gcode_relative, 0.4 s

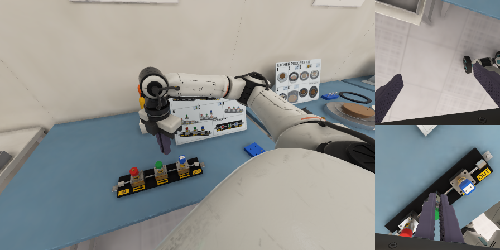R 406 -186 989, 0 0 -100, -97 -26 0, 8. L 329 501 1210, 0 0 -100, 0 -100 0, 128. Base. Head -41 41. Camera 133 -56 1370, 56 -50 -66, -66 -75 0

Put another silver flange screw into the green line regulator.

T1 G91 G1 X-3.0 Y11.4 Z-39.3 A0.0 B0.0 C-0.6 S5.1
